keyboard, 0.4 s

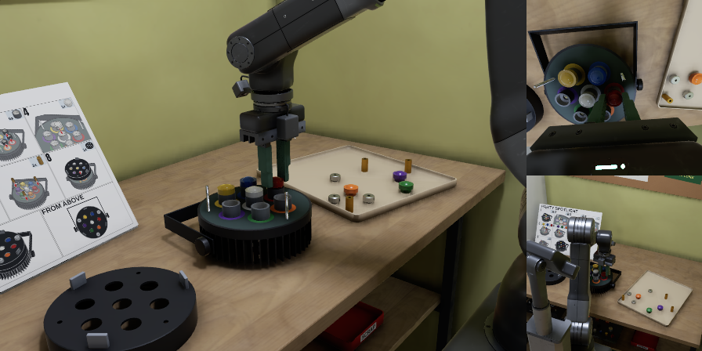R 9 306 834, 0 100 0, 73 0 69, 28. Base. Camera 414, -1 34 94, 100 4 0

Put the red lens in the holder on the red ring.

> d1 f4 z12
